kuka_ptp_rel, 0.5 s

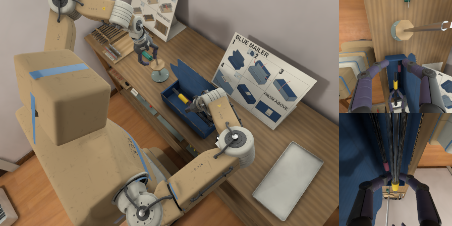R joints 96 12 -109 83 -42 13 -10, 438 5 126, 3 51 -86, -100 6 1, 11, tips 0 -14 145, 0 13 146. L joints 131 33 -123 106 -69 20 -21, 429 278 252, 15 0 -99, 99 0 15, 30, tips 0 24 146, 0 -23 147. Torso joints 464. Base. Camera 111 -380 1029, 22 42 -88, 75 -64 -12

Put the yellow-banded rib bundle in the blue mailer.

R: PTP_REL {A1 -0.30, A2 -6.24, A3 -1.51, A4 -9.25, A5 0.95, A6 5.83, A7 -3.23}
R: GRIP(0.2)
R: SET_thumb({thumb_x 0.0, thumb_y -8.5, thumb_z 5.7})
R: SET_index({index_x 0.0, index_y 12.0, index_z 8.0})
L: PTP_REL {A1 -0.17, A2 0.00, A3 -0.02, A4 0.08, A5 0.10, A6 -0.18, A7 0.09}
L: GRIP(30.1)
SET_torso({t1 1.2})
